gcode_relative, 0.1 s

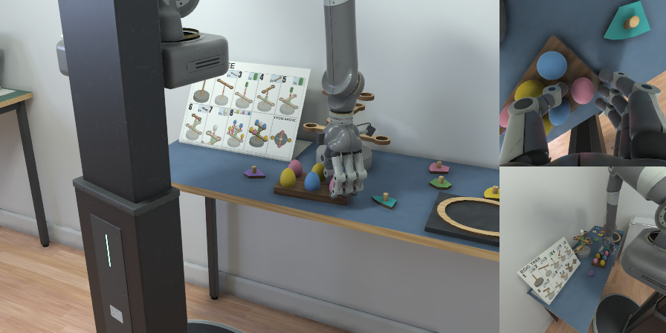R 413 -228 46, 0 -1 -100, -50 -86 1, 54, tips 0 -40 176, 30 37 178, 0 38 178, -30 37 178. Base. Camera -738 -926 668, 69 61 -39, 66 -75 -1

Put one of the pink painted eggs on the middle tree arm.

G91 G1 X0.0 Y0.0 Z0.0 A0.0 B0.0 C0.0 S43.0
M100 (ring) 0.0 1.2 0.0
